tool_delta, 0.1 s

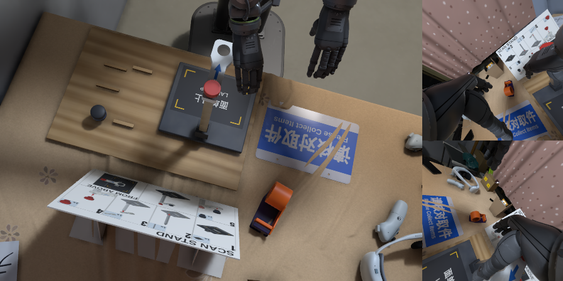R 163 858 446, -1 100 0, 26 0 -97, 81, tips 13 -10 103, 18 89 104, 3 90 105, -11 90 102, -24 88 85. L 287 766 447, 0 100 0, 8 0 100, 81, tips 13 10 103, 18 -89 104, 3 -90 105, -11 -90 102, -24 -88 86. Base. Camera 1164, 9 95 30, 100 -9 0

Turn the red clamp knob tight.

R496498505500500500500t500500500i500499500m500500500r500500500l500499500 L500500500 B500500500
